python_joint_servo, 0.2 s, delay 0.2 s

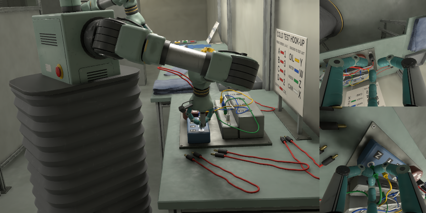R joints 65 48 -90 120 81 -77 43, 432 -149 87, 19 26 -95, 55 77 32, 7, tips 0 -7 129, 12 5 134, -13 5 134. L joints 106 56 -84 116 134 -122 -8, 475 290 380, 26 5 -97, 33 94 13, 25, tips 0 21 133, 18 -11 133, -18 -10 132. Torso joints 467. Base. Camera -430 -1073 561, 56 77 -29, 79 -60 -8
right.servo_j([1.135, 0.833, -1.568, 2.103, 1.412, -1.349, 0.752])
right.gripper.move(0.007)
right.move_thumb(0.000, -0.007, 0.129)
right.move_index(0.012, 0.005, 0.134)
right.move_middle(-0.013, 0.005, 0.134)
left.servo_j([1.844, 0.979, -1.457, 2.025, 2.339, -2.128, -0.148])
left.gripper.move(0.025)
left.move_thumb(0.000, 0.021, 0.133)
left.move_index(0.018, -0.011, 0.133)
left.move_middle(-0.018, -0.010, 0.132)
torso.move(0.467)
base.move(0.000, 0.000, 0.000)

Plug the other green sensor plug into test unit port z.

right.servo_j([1.125, 0.827, -1.568, 2.087, 1.401, -1.339, 0.742])
right.gripper.move(0.000)
right.move_thumb(0.000, -0.004, 0.127)
right.move_index(-0.004, -0.002, 0.123)
right.move_middle(0.004, -0.002, 0.122)
left.gripper.move(0.026)
left.move_thumb(0.000, 0.021, 0.132)
left.move_index(0.018, -0.011, 0.132)
left.move_middle(-0.018, -0.011, 0.132)
